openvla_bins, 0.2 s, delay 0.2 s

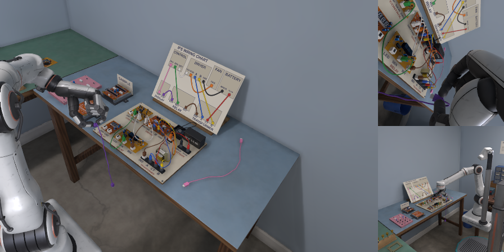R -349 1 1008, 35 93 11, 80 -35 49, 0, tips 26 52 155, 26 80 157, 9 64 88, -14 61 79, -31 60 72. Base. Camera 1719, 11 -74 -66

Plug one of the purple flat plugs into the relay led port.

138 131 163 118 124 116 0 128 128 128 128 128 128 128 128 128 128 128 128 128 128 128 128 128 128
